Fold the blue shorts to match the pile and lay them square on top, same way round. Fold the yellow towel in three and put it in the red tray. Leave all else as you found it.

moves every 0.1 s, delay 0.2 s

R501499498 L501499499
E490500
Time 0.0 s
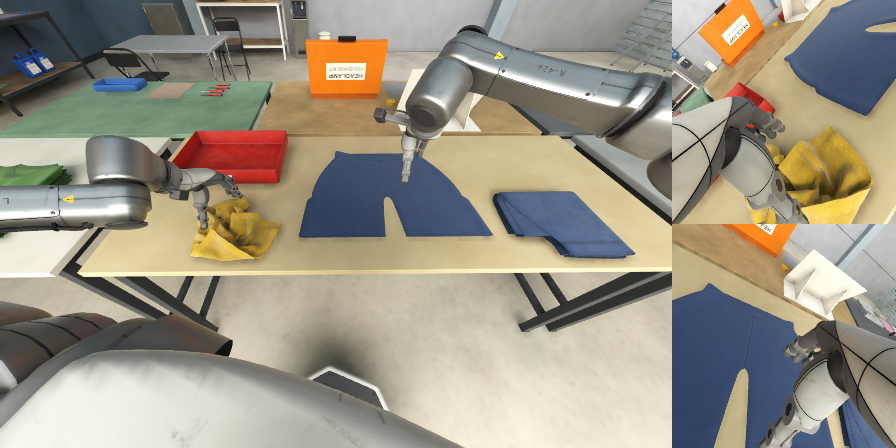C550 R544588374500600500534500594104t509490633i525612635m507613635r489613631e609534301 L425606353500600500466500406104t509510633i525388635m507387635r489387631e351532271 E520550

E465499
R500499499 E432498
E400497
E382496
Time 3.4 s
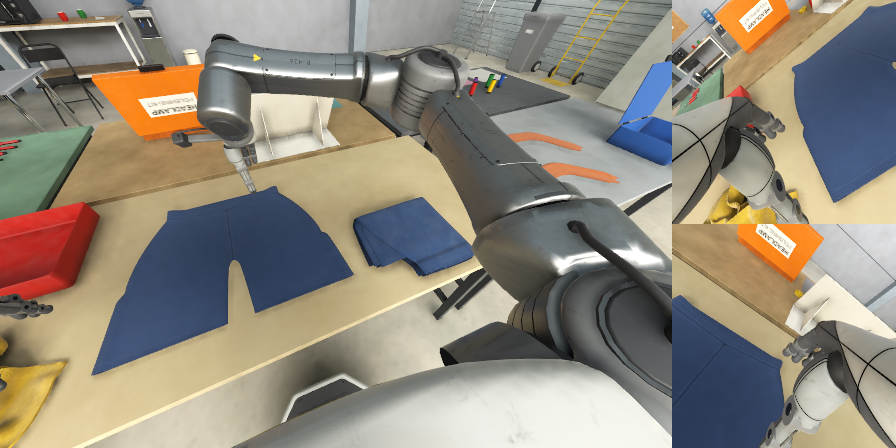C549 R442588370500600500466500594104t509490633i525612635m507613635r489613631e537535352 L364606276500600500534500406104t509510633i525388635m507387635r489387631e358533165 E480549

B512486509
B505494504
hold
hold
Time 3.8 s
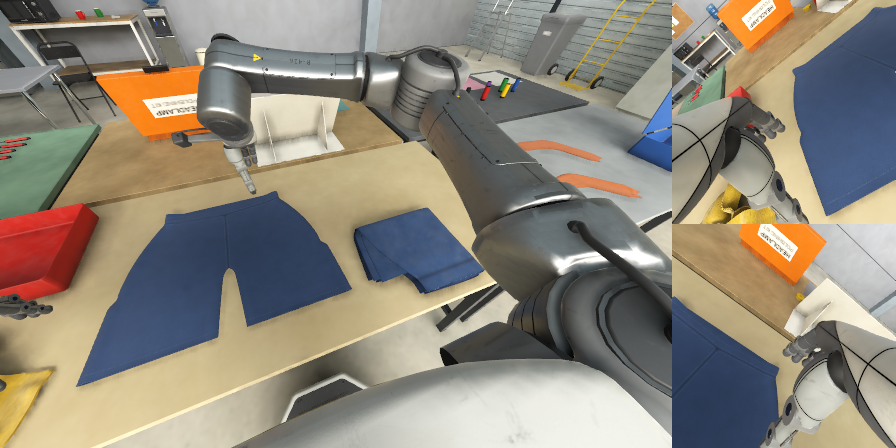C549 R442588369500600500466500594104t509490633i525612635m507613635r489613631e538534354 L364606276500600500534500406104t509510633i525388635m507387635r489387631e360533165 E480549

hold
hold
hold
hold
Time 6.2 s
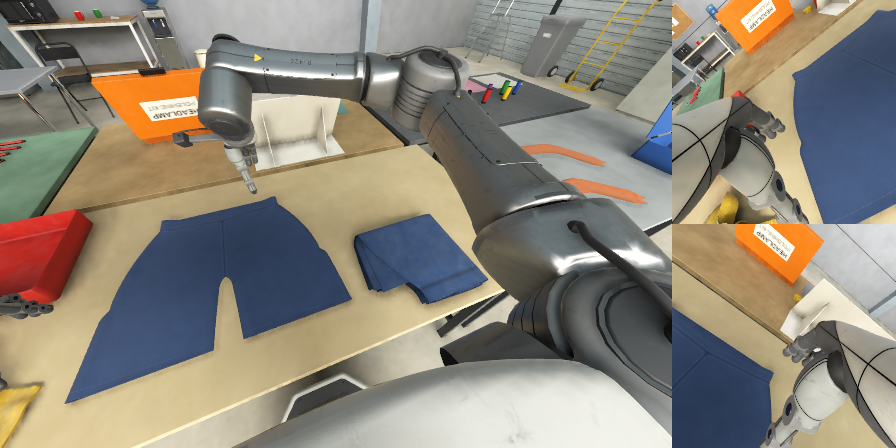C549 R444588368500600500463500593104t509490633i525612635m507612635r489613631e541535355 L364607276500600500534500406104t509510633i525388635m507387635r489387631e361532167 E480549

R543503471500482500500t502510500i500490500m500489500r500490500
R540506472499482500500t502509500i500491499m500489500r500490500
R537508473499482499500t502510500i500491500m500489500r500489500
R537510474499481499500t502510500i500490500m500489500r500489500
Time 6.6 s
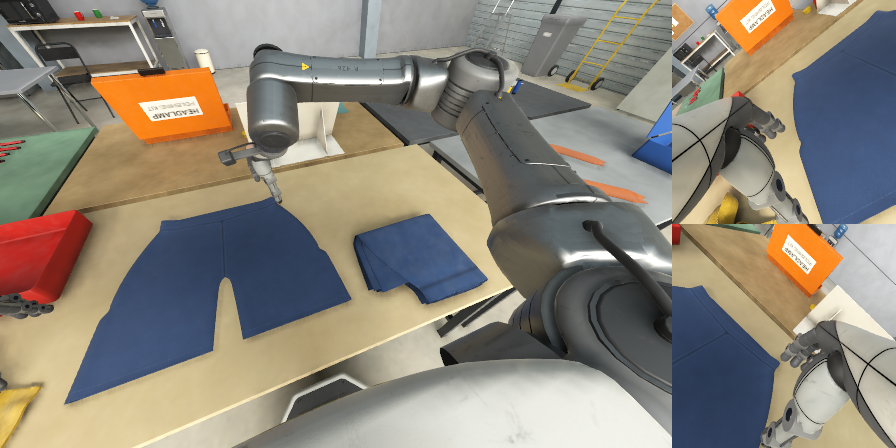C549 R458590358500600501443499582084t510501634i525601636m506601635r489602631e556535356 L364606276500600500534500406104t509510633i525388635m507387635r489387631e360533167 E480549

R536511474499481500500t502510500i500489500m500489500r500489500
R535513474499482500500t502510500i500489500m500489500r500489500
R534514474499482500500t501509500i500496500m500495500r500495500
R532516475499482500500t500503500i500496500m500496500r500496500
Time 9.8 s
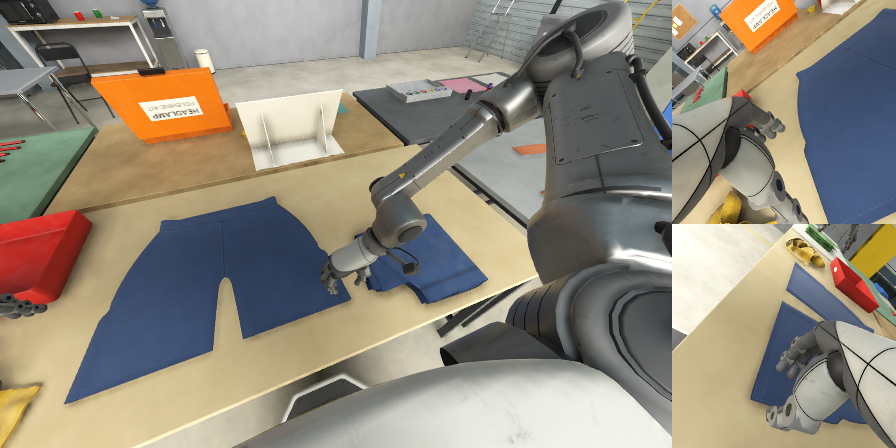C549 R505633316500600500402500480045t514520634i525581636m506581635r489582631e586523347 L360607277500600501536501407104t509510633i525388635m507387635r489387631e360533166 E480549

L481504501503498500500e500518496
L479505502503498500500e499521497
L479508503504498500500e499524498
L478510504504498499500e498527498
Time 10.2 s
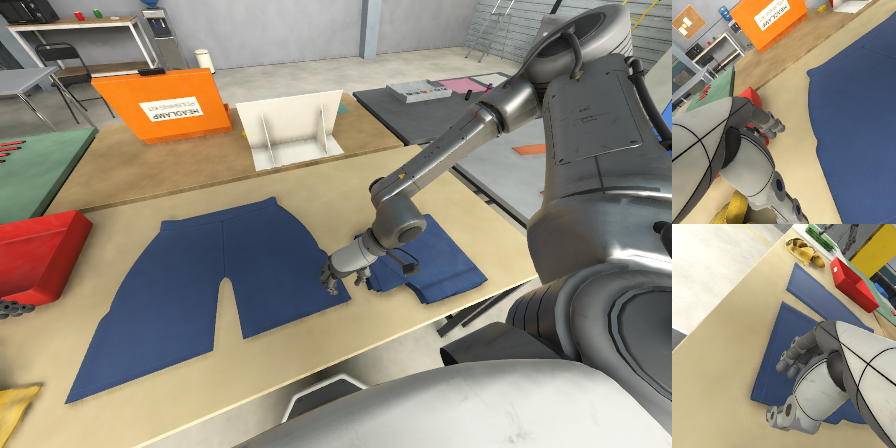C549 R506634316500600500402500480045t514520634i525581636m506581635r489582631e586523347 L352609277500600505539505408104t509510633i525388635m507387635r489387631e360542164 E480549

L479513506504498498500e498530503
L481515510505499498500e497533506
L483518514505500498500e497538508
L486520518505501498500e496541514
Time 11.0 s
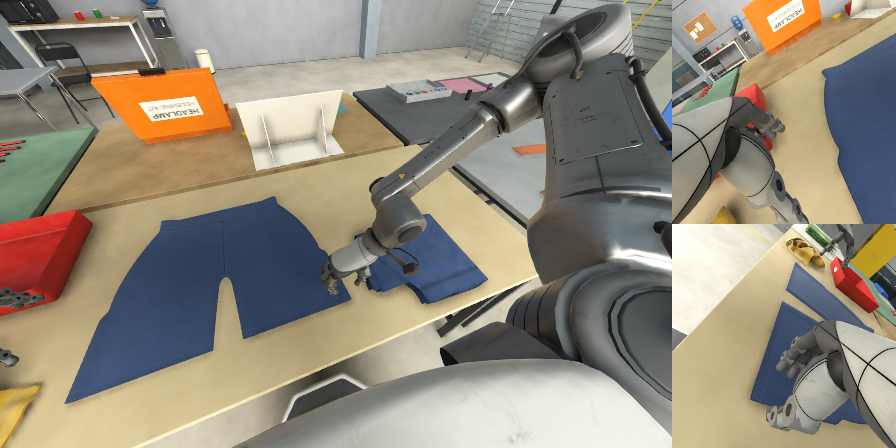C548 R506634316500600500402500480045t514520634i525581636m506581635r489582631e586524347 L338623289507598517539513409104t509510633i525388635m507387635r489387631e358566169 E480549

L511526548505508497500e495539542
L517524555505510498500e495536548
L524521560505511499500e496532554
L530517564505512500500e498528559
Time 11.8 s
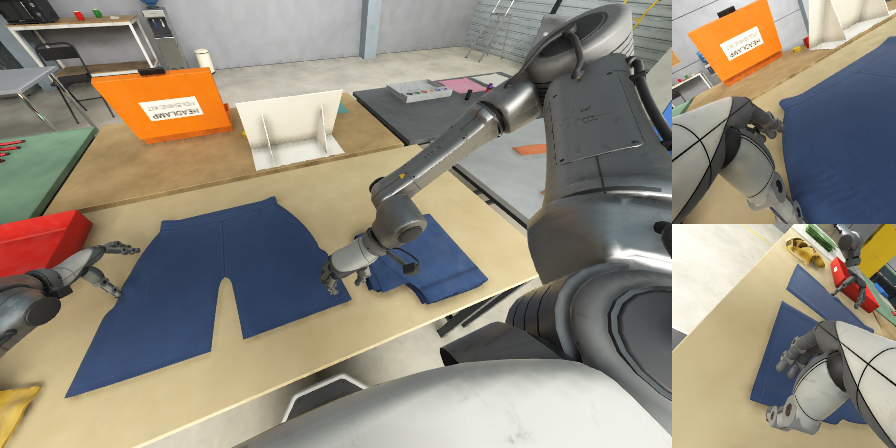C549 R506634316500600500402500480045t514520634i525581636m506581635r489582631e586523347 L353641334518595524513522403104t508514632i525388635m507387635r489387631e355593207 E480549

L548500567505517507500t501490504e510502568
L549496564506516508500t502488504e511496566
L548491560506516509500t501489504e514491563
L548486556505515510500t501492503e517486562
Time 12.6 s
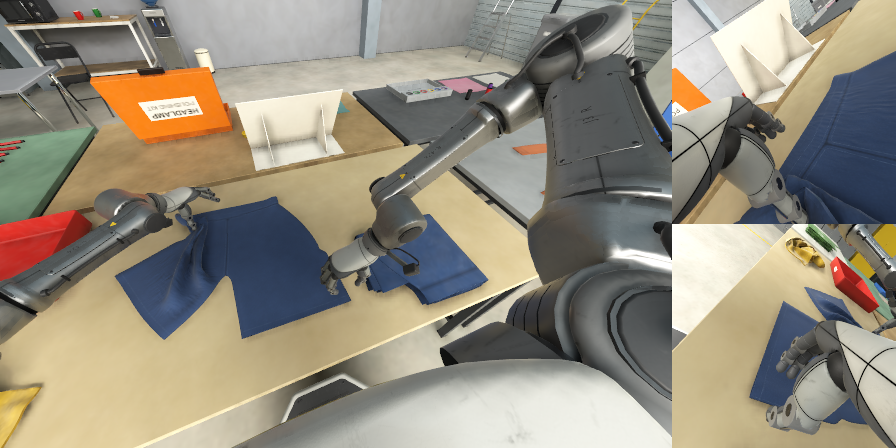C549 R506634316500600500402500480045t514520634i525581636m506581635r489582631e587524346 L391636385506597524465525410101t509505635i525388635m507387635r489387631e362587261 E480549

L555491535493507504500
L552493525492505503500t499504499
L548494518493504502500
L543495512493504501500
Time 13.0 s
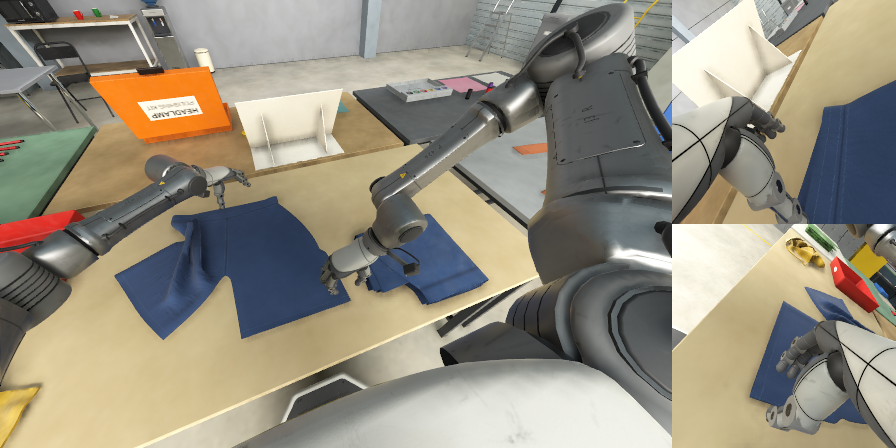C549 R506633316500600500402500480045t514520634i525581636m506581635r489582631e586523345 L413632402502599516453515413104t509509633i525388635m507387635r489387631e377580284 E480549

L539496508493504501500
L533496505494503501500
L528497503496502501500
L521497501497502500500
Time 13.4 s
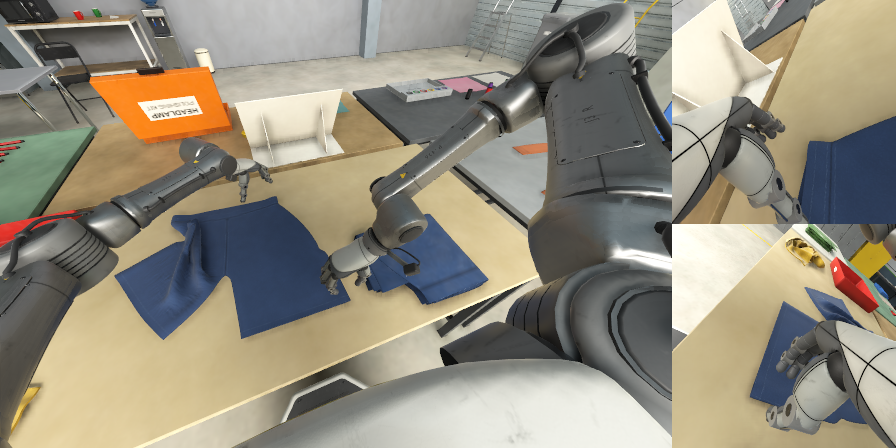C549 R506633316500600500402500480045t514520634i525581636m506581635r489582631e586523345 L430631407501600505447504415104t509510633i525388635m507387635r489387631e391576297 E480549

L515497499497502500500
L508497499
hold
hold
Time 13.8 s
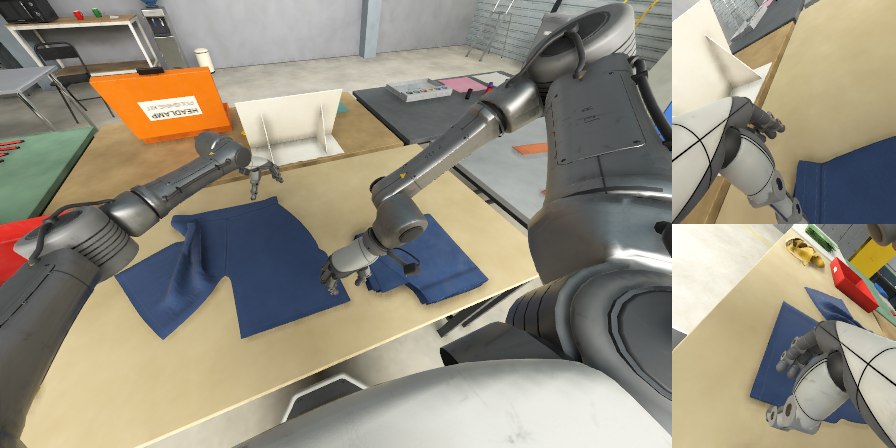C549 R506633316500600500402500480045t514520634i525581636m506581635r489582631e586523345 L439630407500600500445500416104t509510633i525388635m507387635r489387631e399573303 E480549

L499499498
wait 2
L499499498
L499498497
L498498496
hold
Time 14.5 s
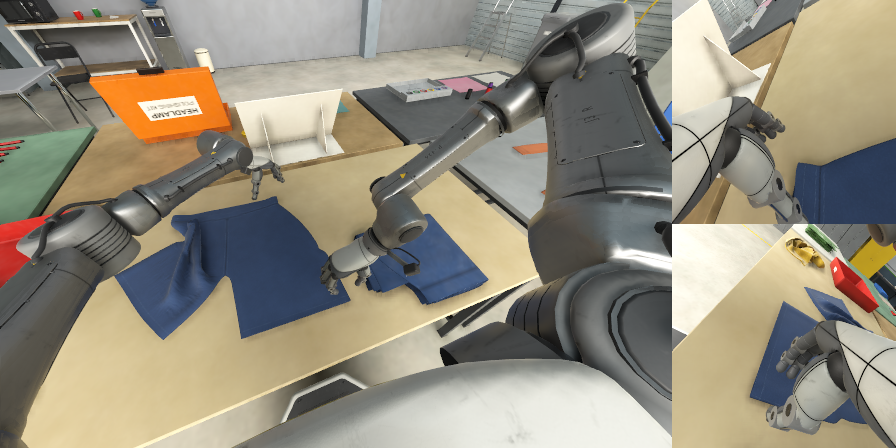C549 R506633316500600500402500480045t514520634i525581636m506581635r489582631e586523345 L439630407500600500445500416104t509510633i525388635m507387635r489387631e399573303 E480549

hold
hold
E507501
E530503
E562506
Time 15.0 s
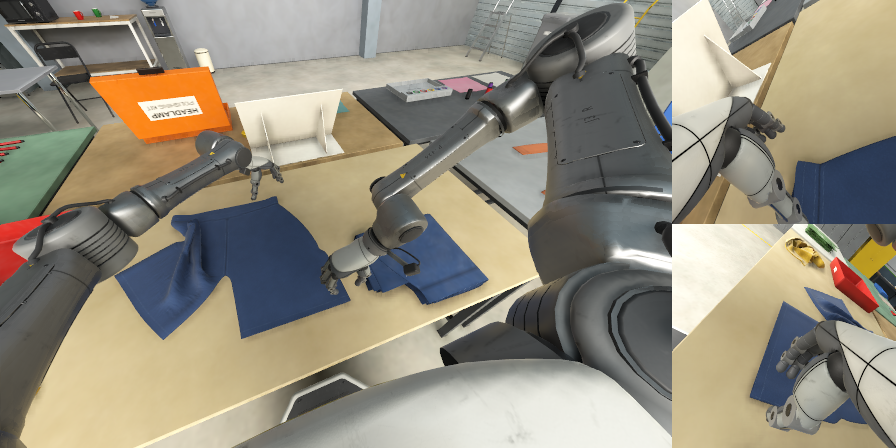C549 R506633316500600500402500480045t514520634i525581636m506581635r489582631e586523345 L438630407500600500445500416104t509510633i525388635m507387635r489387631e398574302 E480549

E592508
E608509
E602509
E575507
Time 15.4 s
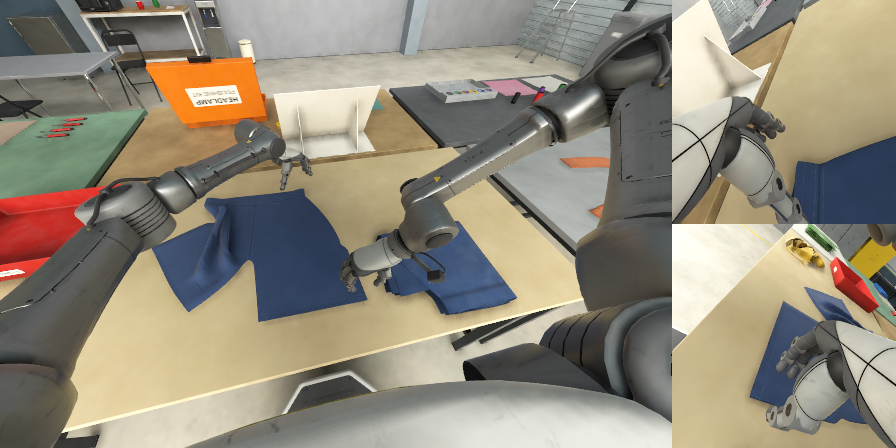C550 R522633313500600500400500499045t514520634i525581636m506581635r489582631e607523327 L473630415500600500430500428104t509510633i525388635m507387635r489387631e414573320 E491550

hold
hold
hold
hold
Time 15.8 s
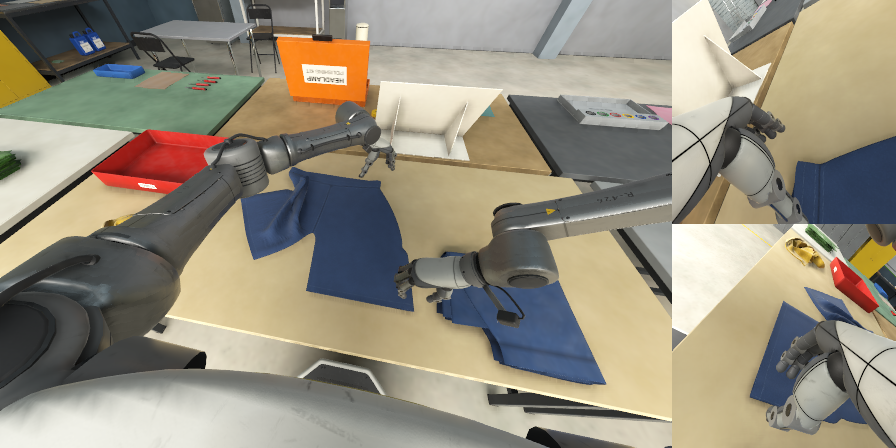C552 R549632300500600500406500535045t514520634i525581636m506581635r489582631e633522282 L541629413500600500409500458104t509510633i525388635m507387635r489387631e451573345 E512552

hold
hold
L496497498
L481490495t501496501i500504501m500504500r500504500
L464482492t501493501i500507501m500507500r500507500
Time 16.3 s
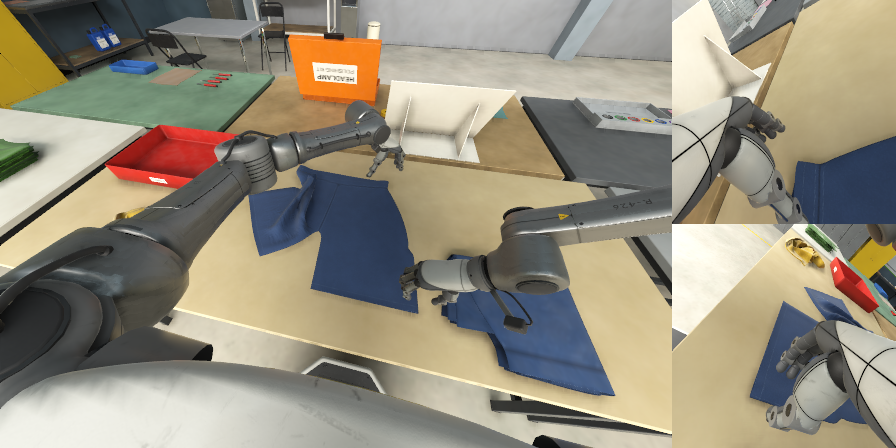C552 R550632299500600500407500537045t514520634i525581636m506581635r489582631e634522280 L543629412500600500409500460104t509510633i525388635m507387635r489387631e453573346 E513552

L453478490t502490501i500510500m500510500r500510500
L452479489t501491500i500510499m500511500r500511500
L453482490i500510499m500511500r500511500
L453487490i500510500m500511500r500511500
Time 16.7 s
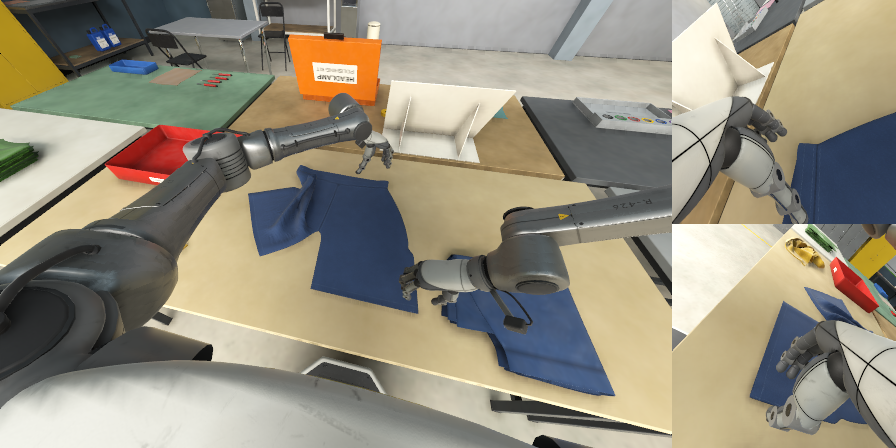C552 R550632299500600500407500537045t514520634i525581636m506581635r489582631e634522280 L527621409500600501409501459086t510501635i525399635m506398635r489397631e433571346 E513552

L452491490t498512497i500506500m500510500r500510500
L451496490t498512499i500506500m500505500r500505500
L449499491t499503501i500501500m500499500r500504500
L447500491t501482501i500504500m500500499e459495485
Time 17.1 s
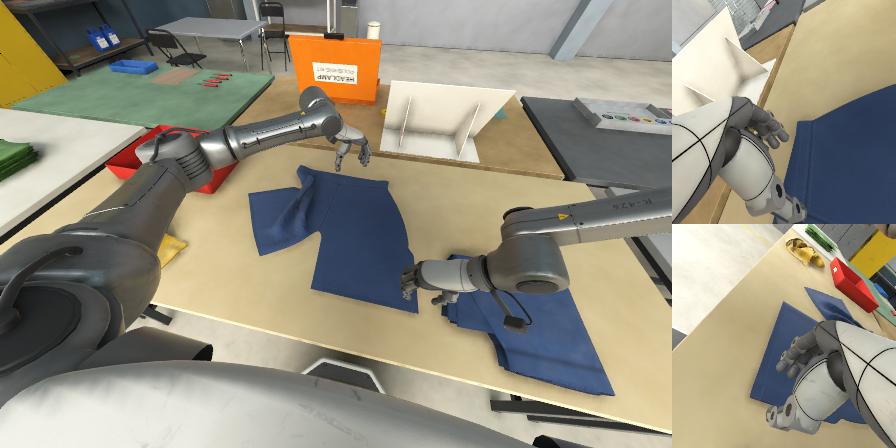C552 R550632299500600500407500537045t514520634i525581636m506581635r489582631e634522281 L510617406500600501409500459079t510504634i525408635m506409635r489409631e419570344 E513552

L445502491t500497500i500502500m500502500r500501500e459493483
L444502491t500500499
L444503491t500503499
L445503491t501495499
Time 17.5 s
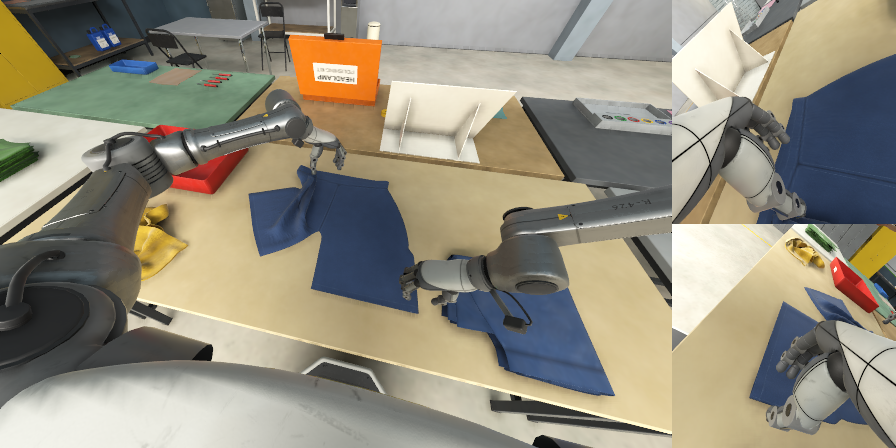C552 R550633299500600500407500537045t514520634i525581636m506581635r489582631e634523281 L489618402500600501409500460072t510498635i525411635m506410635r489411631e401569337 E513552

L446504492t502491500
L448505492t502490500
L451506492t500496500i500502500m500501500
L454507492t501484500i500509500m500505500
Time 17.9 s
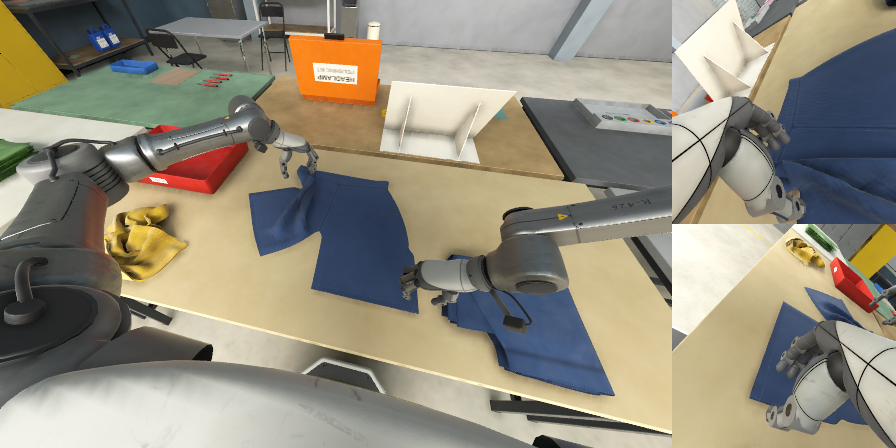C552 R550633299500600500407500537045t514520634i525581636m506581635r489582631e635523281 L467620399500600500409501459067t511495634i525411635m506411635r489411631e385566328 E513552

L458508493t500499500i500500501m500501500
L462509493t500497500i500498500m500499500e485493486
L468514494500501500500e490498490
L472521494500503500500
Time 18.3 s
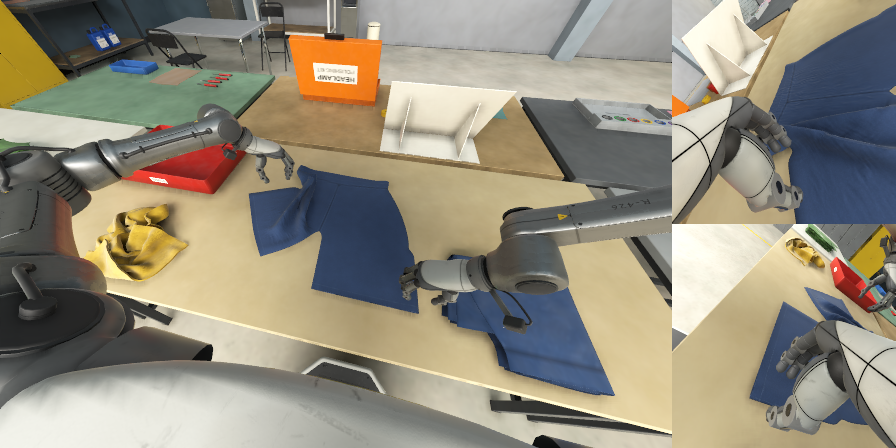C552 R550633299500600500407500537045t514520634i525581636m506581635r489582631e635523281 L448623397500600500409501460055t513485634i525415636m506414635r489411631e374564319 E513552

L477533495500504500500
L481541496500504501500
L489531496500503501500
hold
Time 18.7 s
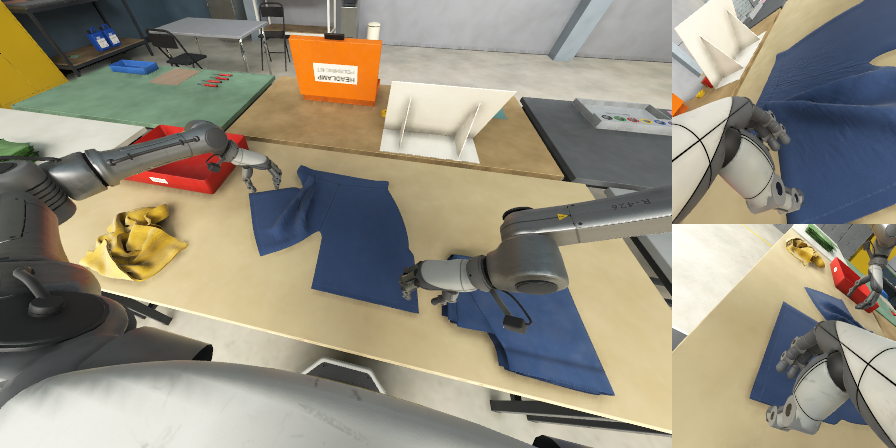C552 R550633299500600500407500537045t514520634i525581636m506581635r489582631e635523281 L437634395501600500407501463059t512487634i525412635m506412635r489411631e370565314 E513552

hold
L501498498
hold
hold
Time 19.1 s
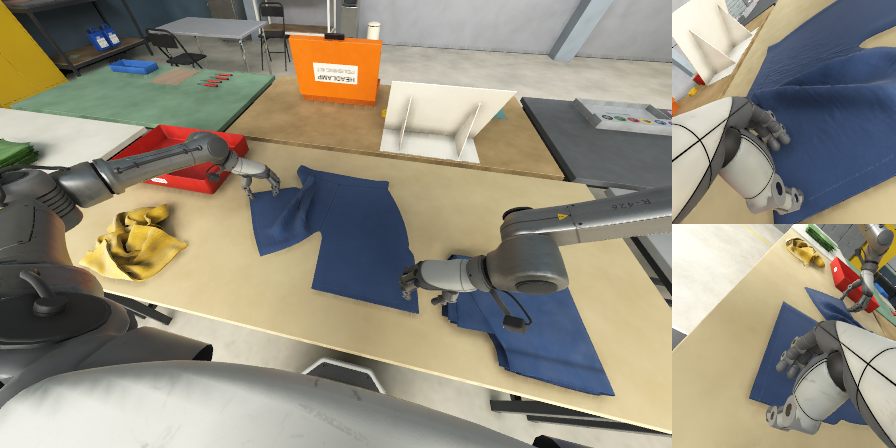C552 R550633299500600500407500537045t514520634i525581636m506581635r489582631e635523281 L435640394500600500406500465059t512487634i525412635m506412635r489411631e370569313 E513552

L502499500
L503499500
hold
hold
hold
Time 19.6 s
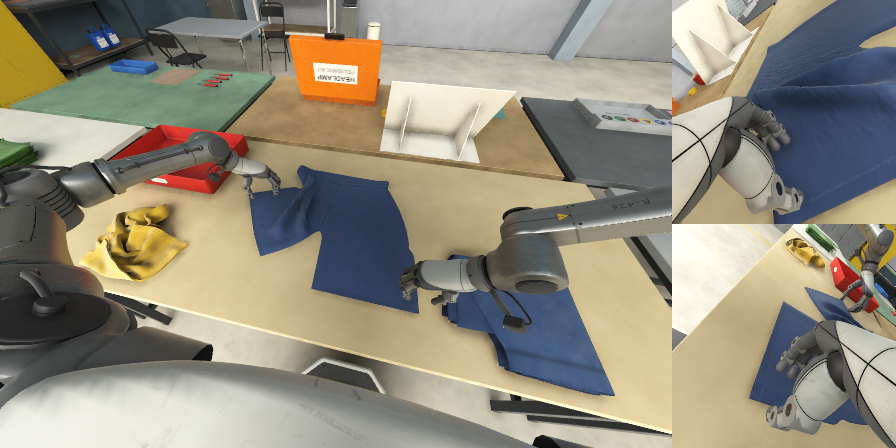C552 R550633299500600500407500537045t514520634i525581636m506581635r489582631e635523281 L435640395500600500406500465059t512487634i525412635m506412635r489411631e371569313 E513552

hold
L500502499
L500504499
L501505498
L501504499
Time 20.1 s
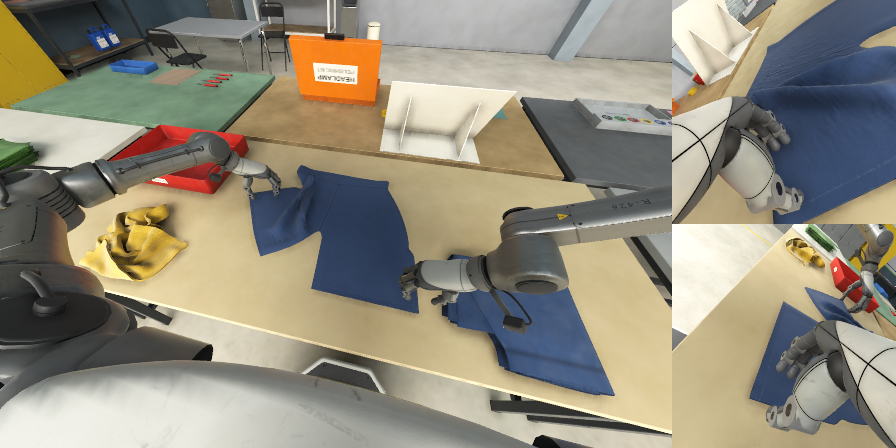C552 R550633299500600500407500537045t514520634i525581636m506581635r489582631e635523281 L435641395500600500406500465059t512487634i525412635m506412635r489411631e371569313 E513552

L500503499
L500502499
hold
hold
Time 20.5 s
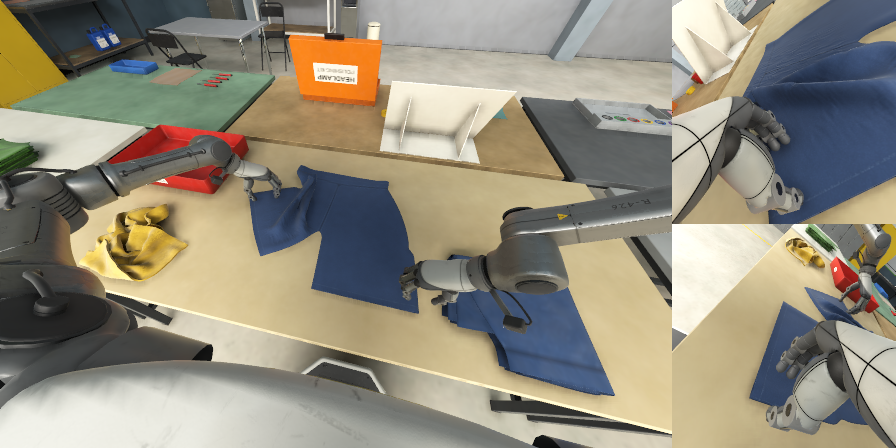C552 R550633299500600500407500537045t514520634i525581636m506581635r489582631e635523281 L435643395500600500406500465059t512487634i525412635m506412635r489411631e371570313 E513552

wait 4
L496500496500497500500
L489500491500494500500
L484500486500491500500
L483500484500490500500i500500501
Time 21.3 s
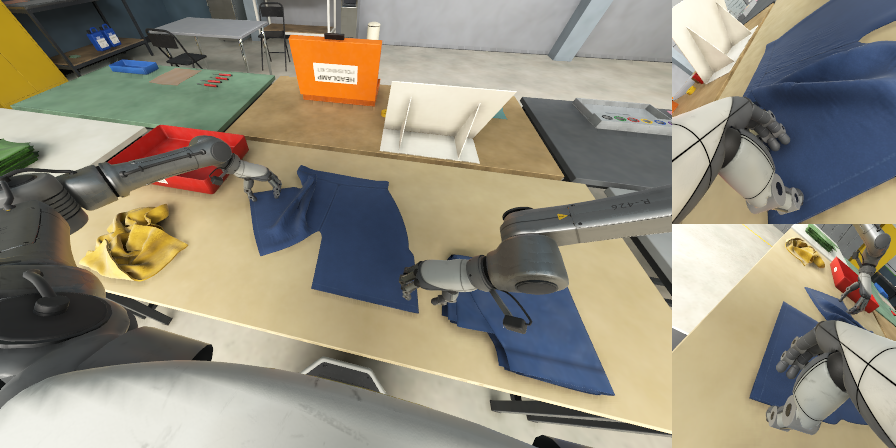C552 R550633299500600500407500537045t514520634i525581636m506581635r489582631e634523281 L435643394500600500407500464059t512487634i525412635m506412635r489411631e370570313 E513552

L484500484500490500500
L485500484499490500500
L486501483499490500500
L486501483500490501500
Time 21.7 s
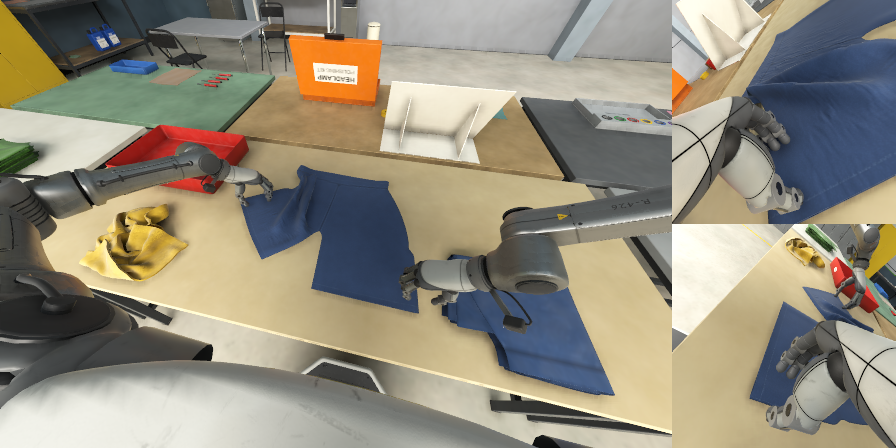C552 R550633299500600500407500537045t514520634i525581636m506581635r489582631e635523281 L428643388501600501413501450059t513486634i525411636m506411635r489411631e363565304 E513552

L486501482500490501500i501501499
L487501481500490500500
L488501480499490500500
L488500480499491500500t500501500i500501500
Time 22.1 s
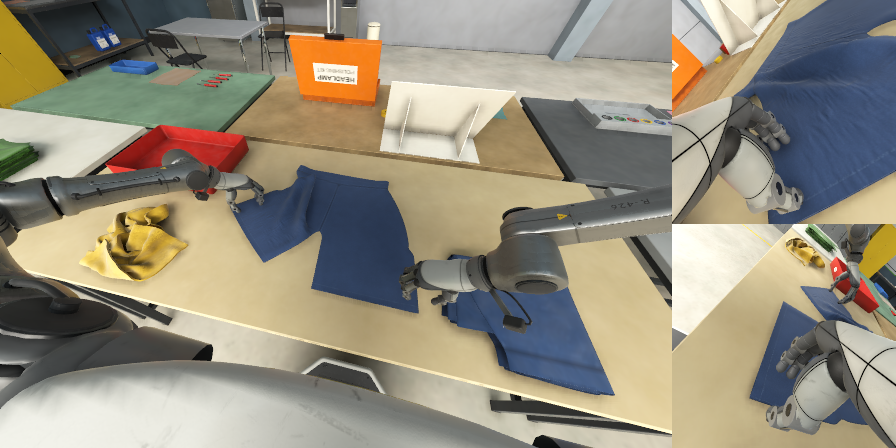C552 R550633299500600500407500537045t514520634i525581636m506581635r489582631e634523281 L422643382500600500421500438059t513486634i525411636m506411635r489411631e358561297 E513552

L488500480500491501500
L489501480500490501500m500501501
L491501480500490500500
L491501479499491500500
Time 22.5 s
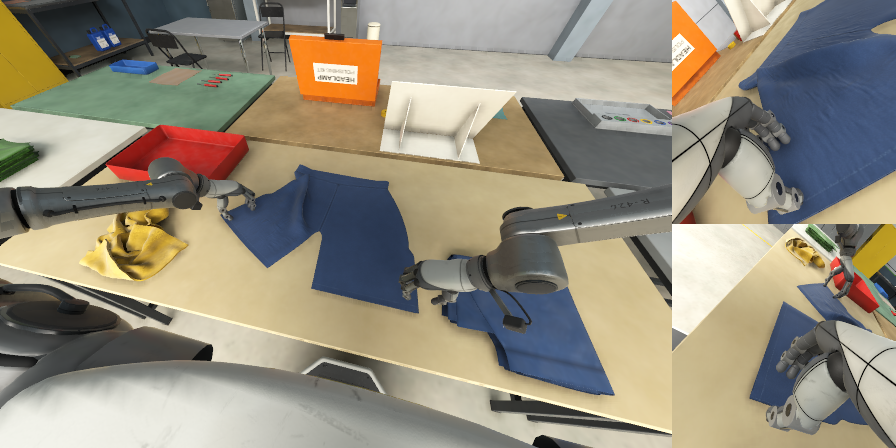C552 R550633299500600500407500537045t514520634i525581636m506581635r489582631e634522281 L417643375500600500430500428059t513487634i525411635m506411635r489411631e354557289 E513552

L492501478499491500500
L492501478499491500500
L493501478500491500500
L493501478500491500500
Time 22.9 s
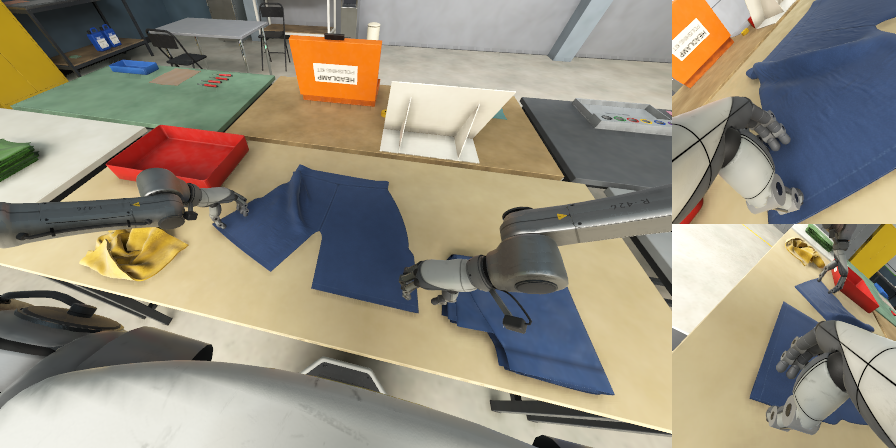C552 R550633300500600500407500537045t514520634i525581636m506581635r489582631e634523281 L414643368500600500439500421059t512487634i525412635m506411636r489411631e351555283 E513552

L493501478499490501500m500501500
L494501477499491501500
L495501477499491500500
L496501477500491500500
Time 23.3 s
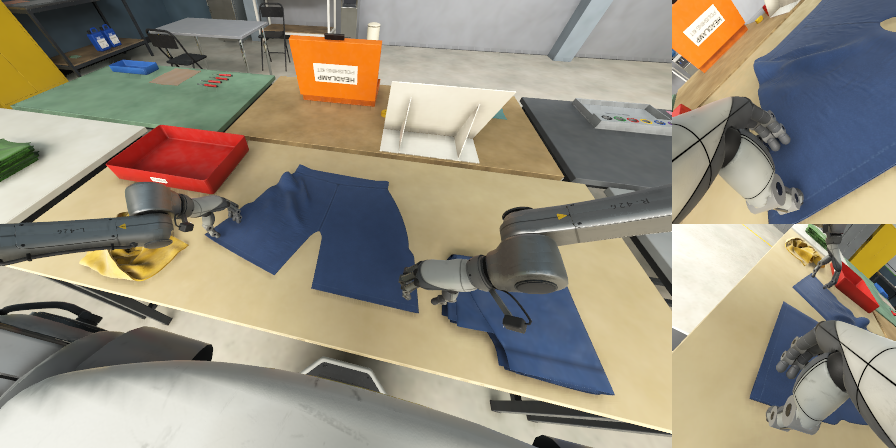C552 R550633300500600500407500537045t514520634i525581636m506581635r489582631e634522282 L411643359500600500452500412059t512487634i525412635m506411636r489411631e349554273 E513552

L498501477500491500500
L499501477499491500500i499500500m501501499
L500501477499491500500
L501501477499491500500
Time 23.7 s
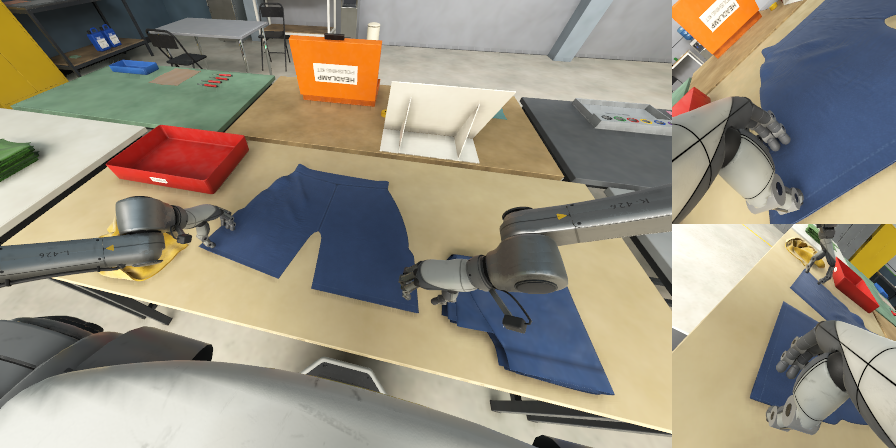C552 R550633300500600500407500537045t514520634i525581636m506581635r489582631e634522282 L410643350500600501463501407059t512487634i525412635m506411636r489411631e347555265 E513552

L502501477500491501500m500501500
L503501477500491501500
L503500482499493500500
L502500490i501501500
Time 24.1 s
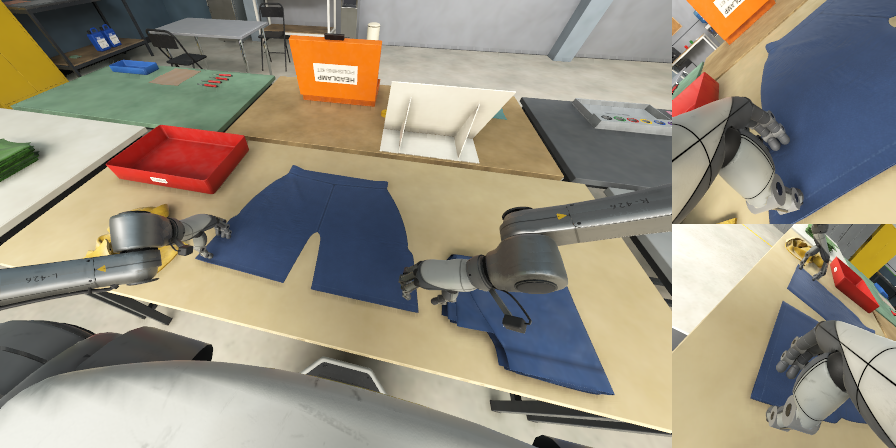C552 R550633300500600500407500537045t514520634i525581636m506581635r489582631e634522282 L410643343500600500474501404059t513487634i524411635m507412635r489411631e346558259 E513552

Lm499501500
hold
L500499499500500500500m499501501
L501487500t501496500i500504500m500504500r500504500
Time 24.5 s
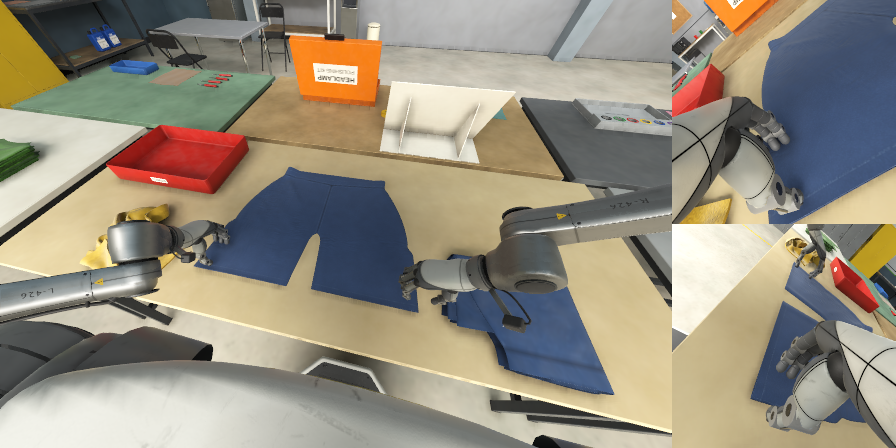C552 R550633300500600500407500537045t514520634i525581636m506581635r489582631e634522282 L411643338500600500480500402059t512487634i525412635m507412635r489411631e346561256 E513552

L501469502t501495500i500505500m500505500r500505500
L504463505500502501500i500505500m500505500r500505500
L508471507500505501500t501496500i500504500m500504500r500504500
L513480512500507500500t500493500i499504500m500502500r500506500
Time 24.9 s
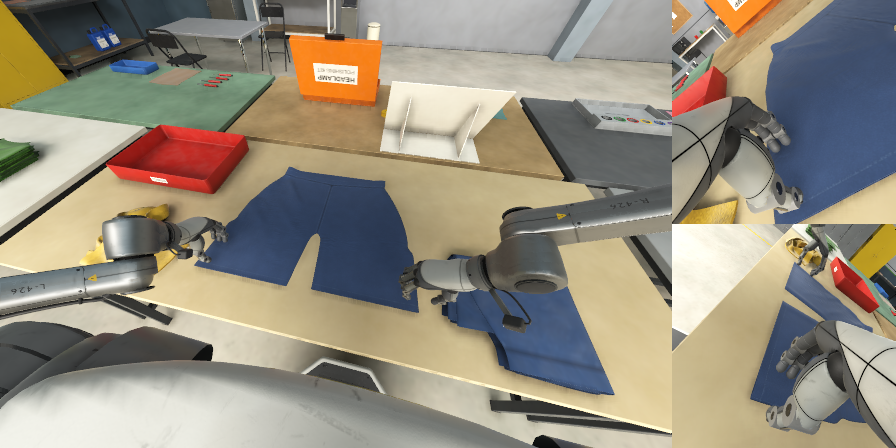C552 R550633300500600500407500537045t514520634i525581636m506581635r489582631e635522282 L411635339501600500479500402052t513483634i525416635m506416635r489415631e346550258 E513552

L517485517500508500500t501481497i499511499m500505499r500502500
L522487522500509500500t500499500i500501500m500501500
L527488525500509500500i500498500e505513531
L532489527501509500500m500498501
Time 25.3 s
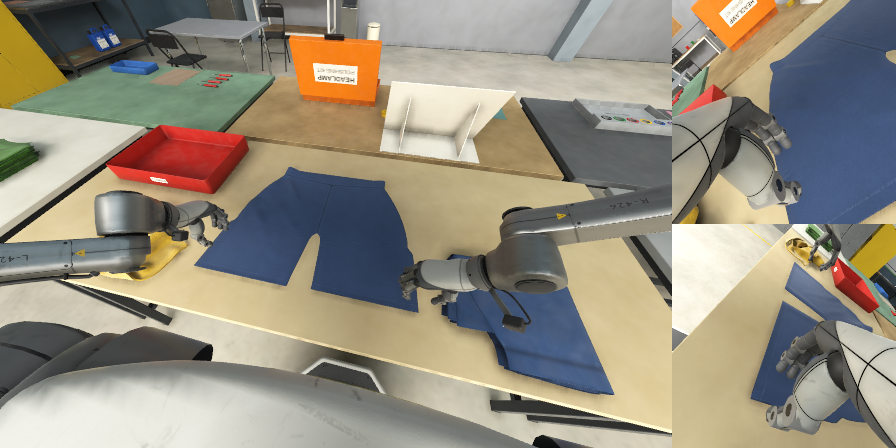C552 R550633300500600500407500537045t514520634i525581636m506581635r489582631e634522282 L416628344500600500471500404039t514476634i524421635m506419635r489419631e347544265 E513552

L537490529501509500500e509547534
L540490532501509500500e514548540
L543491534500509499500t500501500e520545545
L545492534500510499500
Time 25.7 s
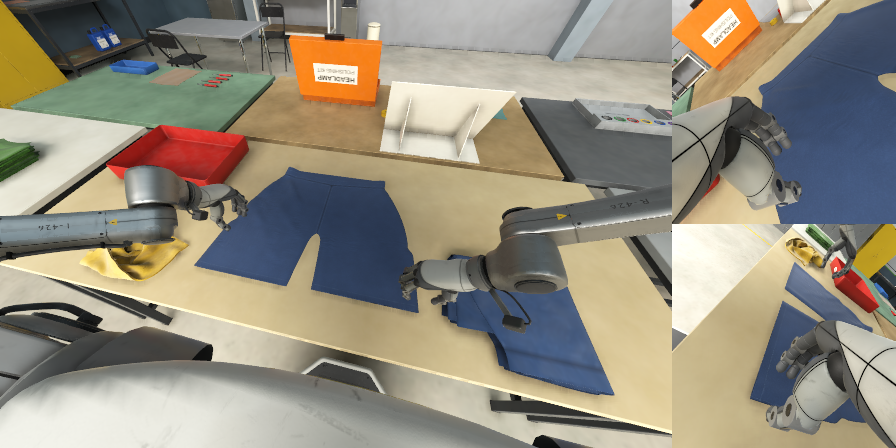C552 R550633300500600500407500537045t514520634i525581636m506581635r489582631e635523281 L428625355499600500459500409044t514479634i525419635m506419635r489418631e350554278 E513552

L546492533501510500500
L546493532501509500500
L545495531501509500500
L543496528501509500500
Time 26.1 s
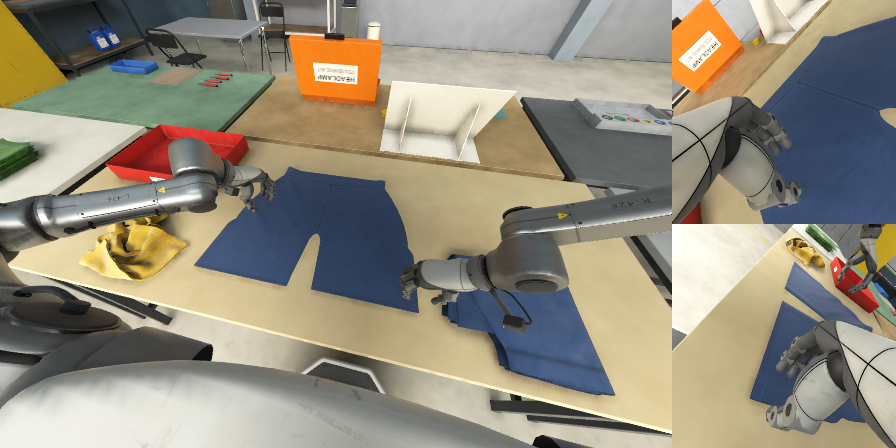C552 R550632299500600500407500537045t514520634i525581636m506581635r489582631e634522281 L446622369500600499447499415044t514480634i524419635m506419636r489418631e360570297 E513552

L540497524501509499500
L539498521501508499500
L540499520501508499500
L541499518501508500500
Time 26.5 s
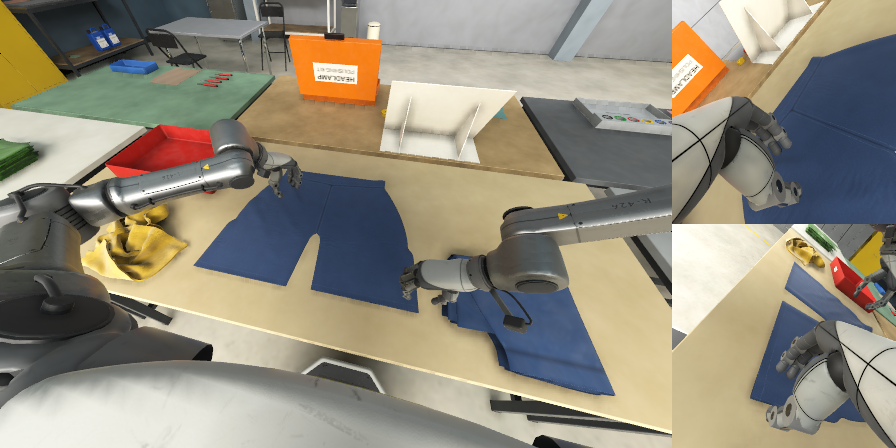C552 R550632299500600500407500537045t514520634i525581636m506581635r489582631e634522281 L463621381499600499436499423044t514480634i524419635m506419636r489418631e373577313 E513552

L542500517501508500500
L543500517501508500500
L544501516501507499500
L544501515501507499500
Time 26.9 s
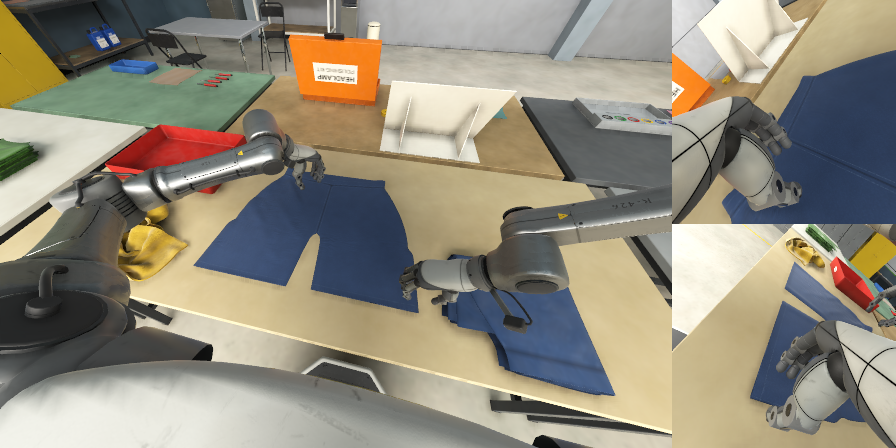C552 R550632299500600500407500537045t514520634i525581636m506581635r489582631e634522281 L480621389499600500428499431045t514480634i524419635m506419636r489418631e388581325 E513552

L545502514501508499500
L545502514501508500500
L545503513501507500500
L544503514501507499500
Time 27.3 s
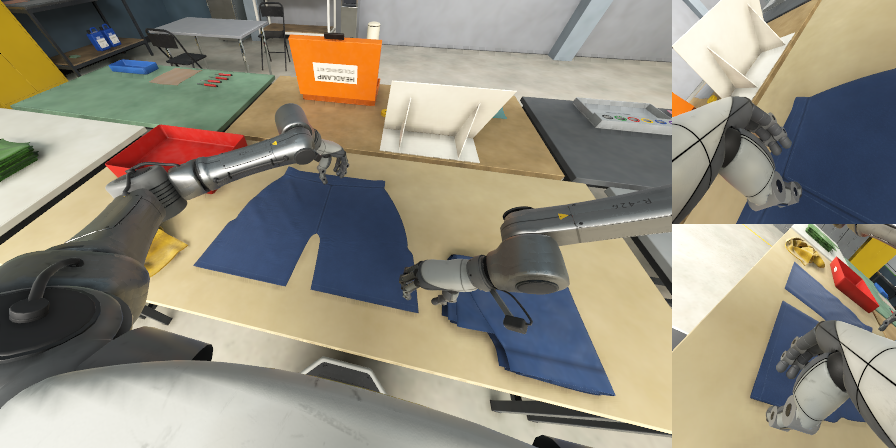C552 R550632299500600500407500537045t514520634i525581636m506581635r489582631e634522281 L499622396500600500420500440045t514480634i524419635m506419636r489418631e404582335 E513552

L542504513500508499500
L540505513500508499500
L539505513501507500500
L538507513501507500500
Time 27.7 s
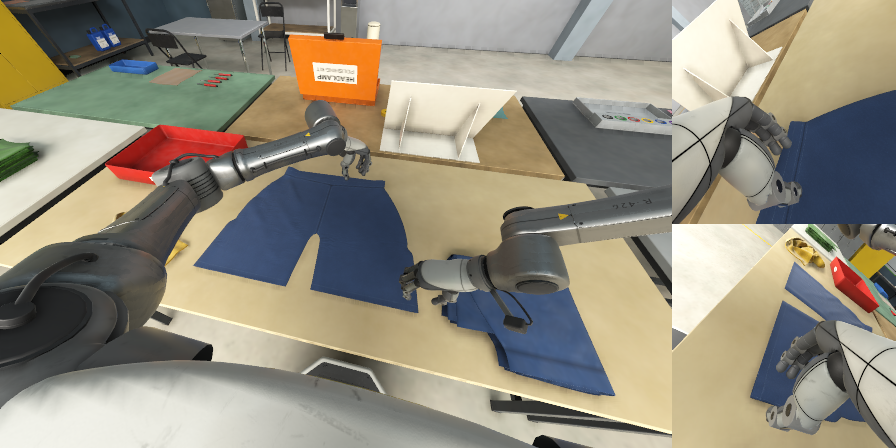C552 R550632299500600500407500537045t514520634i525581636m506581635r489582631e634522281 L517624402500600499414499449045t514480634i524419635m506419636r489418631e422582341 E513552

L535508513501507499500
L532515514501506499500
L530524514501506499500
L522525510501504500500
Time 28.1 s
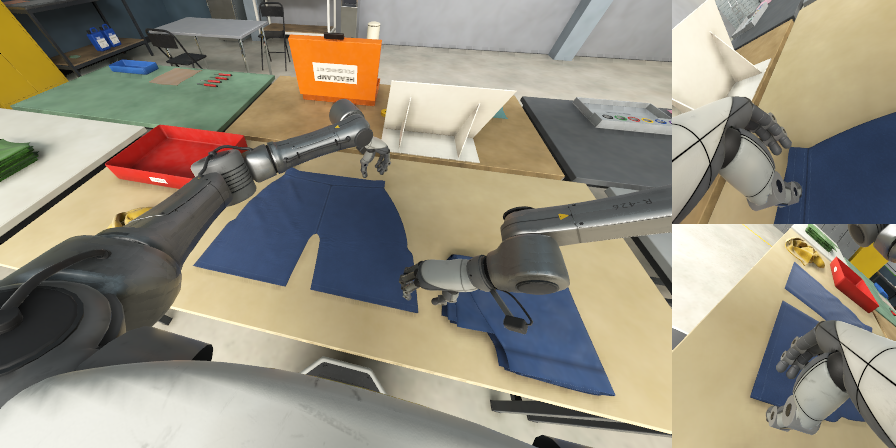C552 R550632299500600500407500537045t514520634i525581636m506581635r489582631e634522280 L533627408499600499409499459045t514480634i524419635m506419636r489418631e441580344 E513552

L510514504
hold
hold
hold
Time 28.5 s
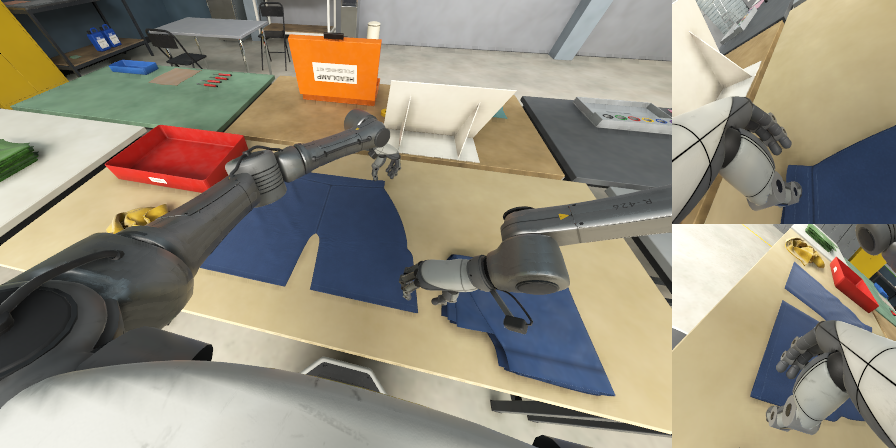C552 R550632299500600500407500537045t514520634i525581636m506581635r489582631e634522280 L543635412499600499407499464045t514480634i524419635m506419636r489418631e456579343 E513552

hold
hold
L498499499
L497499499
